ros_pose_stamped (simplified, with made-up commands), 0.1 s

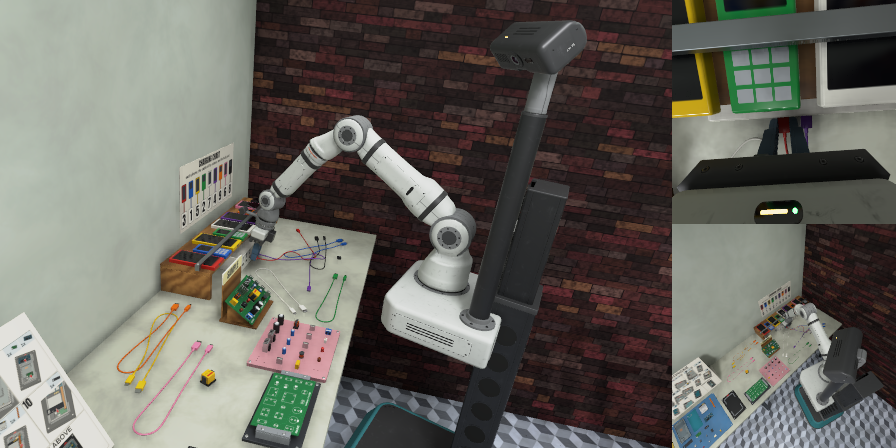R 701 56 833, 21 7 -97, 32 -95 0, 15. Base. Camera -156 1207 1549, 40 -84 -37, -87 -47 12
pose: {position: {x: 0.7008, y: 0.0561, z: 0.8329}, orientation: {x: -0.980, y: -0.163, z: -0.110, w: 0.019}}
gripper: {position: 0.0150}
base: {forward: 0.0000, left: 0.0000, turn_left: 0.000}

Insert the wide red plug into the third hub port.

pose: {position: {x: 0.7124, y: 0.0602, z: 0.8326}, orientation: {x: -0.980, y: -0.163, z: -0.116, w: 0.019}}
gripper: {position: 0.0000}
base: {forward: 0.0001, left: 0.0000, turn_left: 0.001}
